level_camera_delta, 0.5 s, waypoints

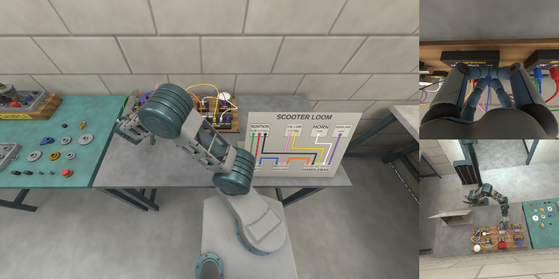R -250 623 544, 4 72 70, -69 -48 54, 17, tips 0 -17 156, 16 0 155, 0 19 158, -19 0 158. Base. Head 2 56. Camera 1535, 0 83 56, 100 0 0

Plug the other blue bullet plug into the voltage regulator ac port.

R500502492500500500485m500495498r505500498 B500500500
